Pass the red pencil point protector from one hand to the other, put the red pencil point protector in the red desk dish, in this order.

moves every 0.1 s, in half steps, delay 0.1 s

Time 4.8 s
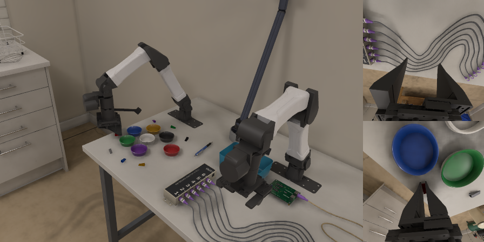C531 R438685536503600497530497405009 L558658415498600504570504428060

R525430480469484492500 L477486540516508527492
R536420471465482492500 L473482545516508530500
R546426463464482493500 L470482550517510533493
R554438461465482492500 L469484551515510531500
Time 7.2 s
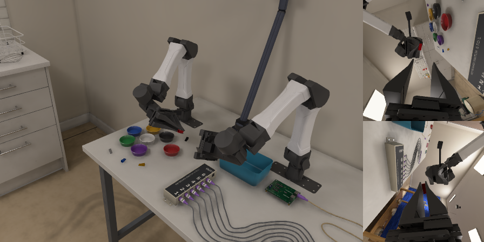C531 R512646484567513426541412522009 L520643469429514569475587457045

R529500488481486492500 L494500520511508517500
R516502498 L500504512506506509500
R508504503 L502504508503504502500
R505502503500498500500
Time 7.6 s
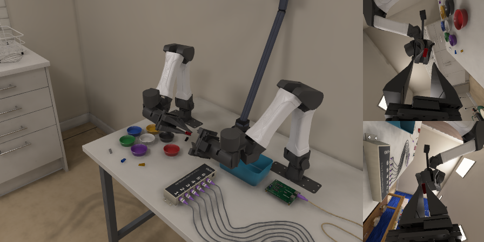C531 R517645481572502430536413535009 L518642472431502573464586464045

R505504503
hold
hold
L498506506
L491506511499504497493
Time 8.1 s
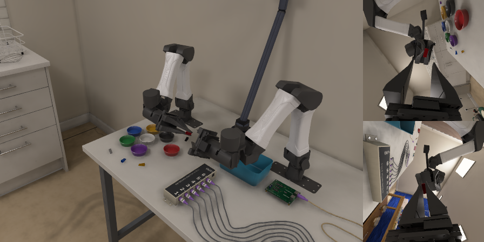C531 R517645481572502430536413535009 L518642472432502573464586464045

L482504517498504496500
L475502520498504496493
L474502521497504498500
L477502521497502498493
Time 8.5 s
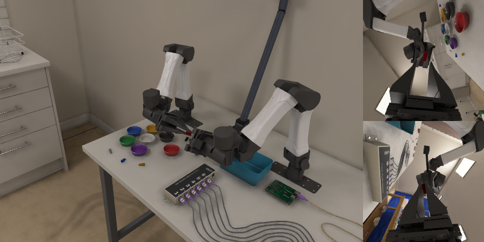C531 R517645481572502430536413535009 L514643476434504575465587464031

L482502517497502498500
L486504510
hold
hold
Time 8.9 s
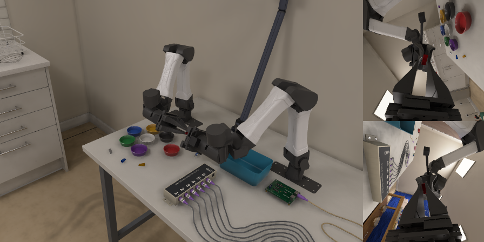C531 R517645481572502430536413535009 L512643478435506576465586463024

hold
L492500502500500500495
L488500504
L488500504
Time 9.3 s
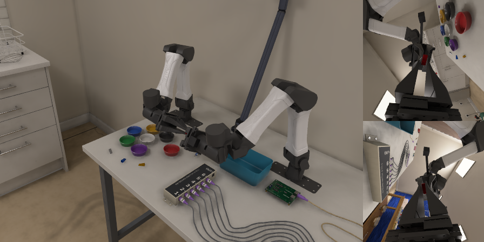C531 R517645481572502430536413535009 L511643479435506576465586463019

L492500502500500500489
L494500501
hold
hold
R505502503500498500518 L496502500500498500497
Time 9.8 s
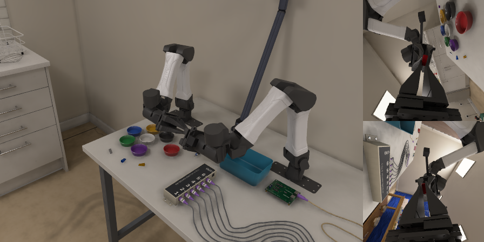C531 R517645481572502430536413535009 L511643479435506576465587464009

hold
hold
L498502503
R496502509502500504512 L495504504495500497500
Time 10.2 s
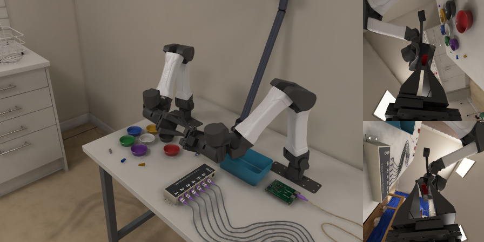C531 R517646481572502430536413535027 L510643479435506576465586463009

R482502524508502510500 L493508510487502494500
R463502543512504518512 L490508520477504492500
R439500558515510524500 L485508531468504491500
R428500570518512528512 L481508537463506490500
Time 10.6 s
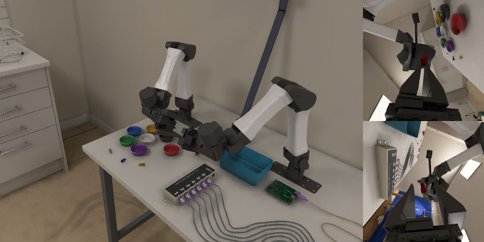C531 R511647487569513429544414527051 L509646481437518576469584455009

R431498577518510528500 L480512542462506489500
R433496578519510526512 L480516542463506488500
R431496577518510528500 L479524539464506486500
R428500577519512529500 L481530537464506486500
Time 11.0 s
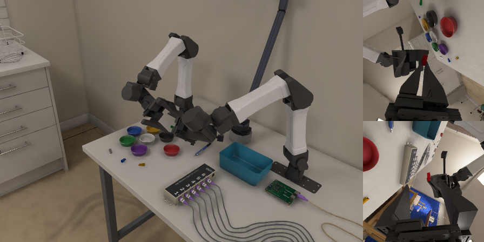C531 R497648502559535427561421511075 L505648490442541571473572436009

R426504578519512529500 L483532537462506485500
R424508580520512527500 L483530537464506486500
R426508581520510527500 L481530537464506486500
R437508571520510525500 L481532537464506486500
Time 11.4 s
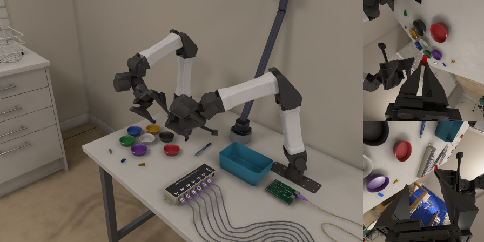C531 R482650518544556429576435496075 L502654497450563559476556421009

R456508553516508520500 L484534535462506485500
R475504531510506514500 L488538530462506485500
R489500514 L488542526462508485500
L489546521464508486500
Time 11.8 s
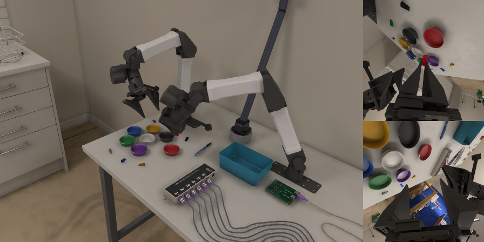C531 R475651527534567433582445486075 L499661503459581543477536410009

L490550520464506486500
L495550516462506485500
L498544511462506485500
L500536504465506487500
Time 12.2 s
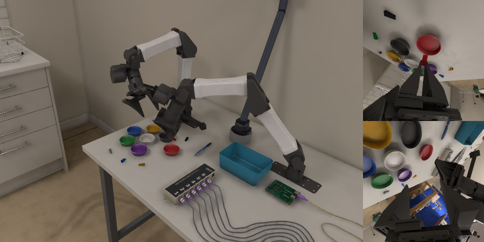C531 R475651527533567433582445486075 L497670506469592522476515404009

L502524501473506490500
L501514498483504494500
L501508498
hold
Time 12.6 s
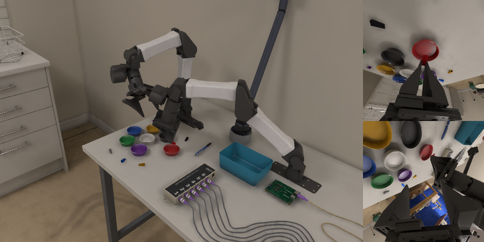C531 R475651527533567433582445486075 L497673506474596508474501404009

hold
L500518500
L497530501
L498544503497502498500
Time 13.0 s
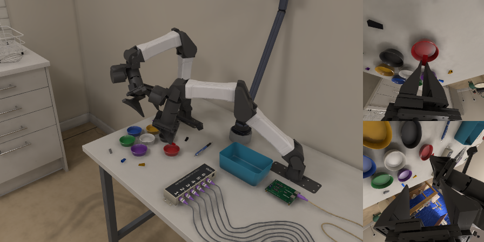C531 R475651527533567433582445486075 L497676507475596508474501404009

L497546501
L497540501
L498530499
L498516499
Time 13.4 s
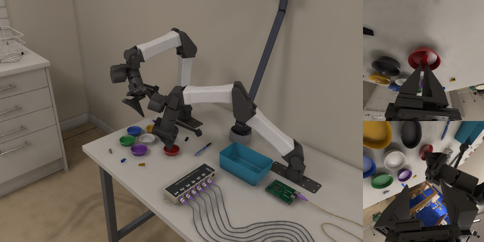C531 R475651527533567433582445486075 L496683506475597507474500404009

L502510501500502500512
hold
hold
L504506500498500499500
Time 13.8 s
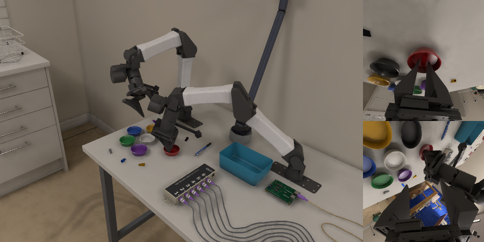C531 R475651527533567433582445486075 L496684507474596507473500404021

L503506499
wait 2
L504492498
L507474497
L515446495
L526422493
L543410489
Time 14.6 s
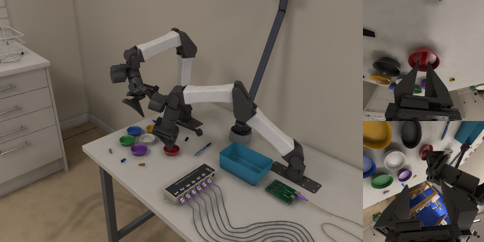C531 R475651527533567433582445486075 L498678506476597507473500404021

L556414487501500503520
L555440485
L541468488
L523488494
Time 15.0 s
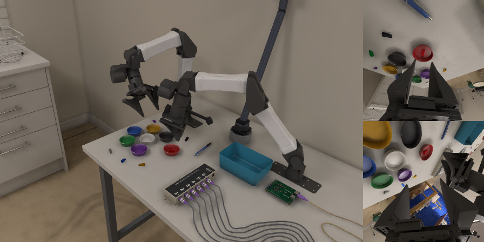C531 R475651527533567433582445486075 L507664503475596508473501404041

L511496498
hold
hold
hold
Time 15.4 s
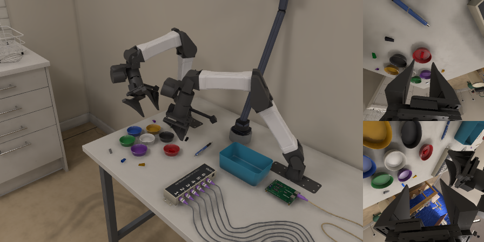C531 R475651527533567433582445486075 L509664502476597507473500404041

hold
hold
hold
hold
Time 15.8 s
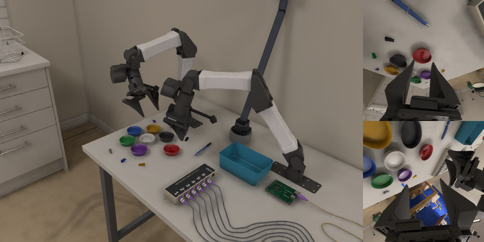C531 R475651527533567433582445486075 L509664502476597507473500404041

hold
hold
hold
hold
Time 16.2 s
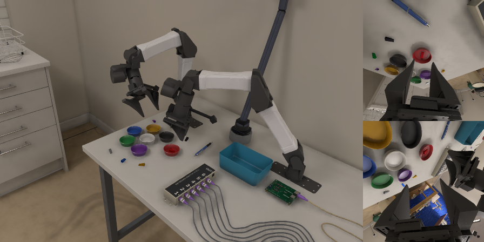C531 R475651527533567433582445486075 L509664502476597507473500404041

done
